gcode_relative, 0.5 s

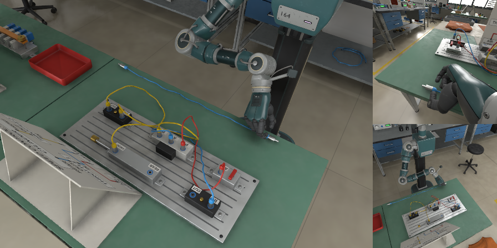R 391 106 22, 0 50 -87, 100 0 0, 14, tips 17 26 107, 17 68 108, 6 43 74, -10 40 66, -21 39 59. Base. Camera 1082 217 782, -56 -35 -75, -56 83 3

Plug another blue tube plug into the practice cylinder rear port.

G91 G1 X2.1 Y6.3 Z-23.1 A0.0 B0.0 C0.3 S14.5
